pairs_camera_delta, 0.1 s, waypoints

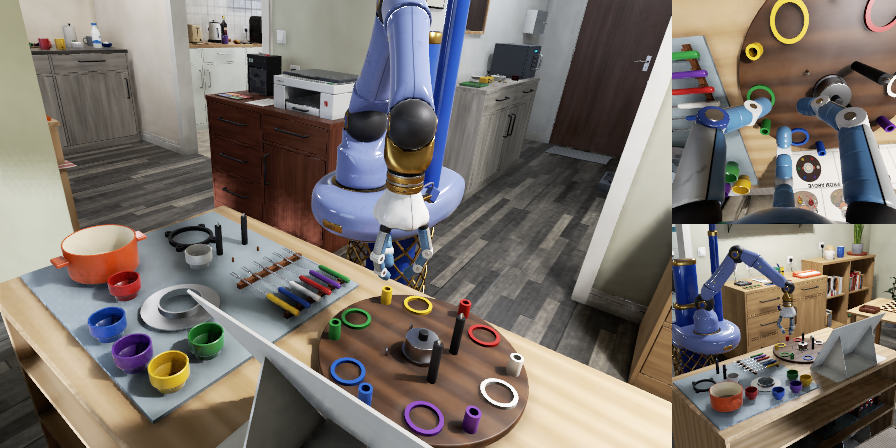R 103 76 751, -4 90 44, 27 43 -86, 32, tips 0 -24 147, 20 12 147, -21 12 146. Base. Camera 531, 6 -90 -44

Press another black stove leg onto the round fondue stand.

position x=-89 y=-30 z=+51 rotation rx=+0.2 ry=+1.0 rz=+1.5 grip=-1 thumb thumb_x=+0 thumb_y=+0 thumb_z=+0 index index_x=+0 index_y=+0 index_z=+0 middle middle_x=+1 middle_y=+0 middle_z=+0 | base forward=+0 left=-1 turn_left=+0.0
